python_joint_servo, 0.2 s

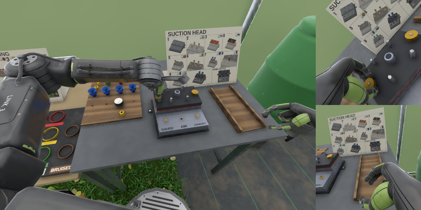R joints 2 61 12 99 -76 66 -170, 445 -351 104, -4 72 -70, 100 8 2, 37, tips 15 21 124, 23 73 125, 7 73 125, -10 40 66, -21 39 59. L joints 91 33 -92 112 54 -84 84, 500 83 101, -1 1 -100, -100 -5 1, 19, tips 22 -30 124, 23 -65 125, 4 -63 124, -10 -41 57, -21 -41 52. Torso joints 364. Base. Head 10 49. Camera 99 12 509, 65 12 -75, 18 -98 0
right.servo_j([0.038, 1.071, 0.207, 1.719, -1.333, 1.153, -2.968])
right.gripper.move(0.037)
right.move_thumb(0.015, 0.021, 0.124)
right.move_index(0.023, 0.073, 0.125)
right.move_middle(0.007, 0.073, 0.125)
right.move_ring(-0.010, 0.040, 0.066)
right.move_little(-0.021, 0.039, 0.059)
left.servo_j([1.590, 0.578, -1.607, 1.949, 0.939, -1.465, 1.468])
left.gripper.move(0.019)
left.move_thumb(0.022, -0.030, 0.124)
left.move_index(0.023, -0.065, 0.125)
left.move_middle(0.004, -0.063, 0.124)
left.move_ring(-0.010, -0.041, 0.057)
left.move_little(-0.021, -0.041, 0.052)
torso.move(0.364)
base.move(0.000, 0.000, 0.000)
head.move(0.180, 0.853)

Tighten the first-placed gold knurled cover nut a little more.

right.servo_j([0.037, 1.071, 0.209, 1.719, -1.332, 1.153, -2.969])
right.move_little(-0.022, 0.039, 0.059)
left.servo_j([1.586, 0.605, -1.600, 1.958, 0.946, -1.407, 1.390])
left.gripper.move(0.004)
left.move_thumb(0.017, -0.066, 0.107)
left.move_index(0.021, -0.044, 0.117)
left.move_middle(0.006, -0.047, 0.117)
left.move_ring(-0.011, -0.042, 0.057)
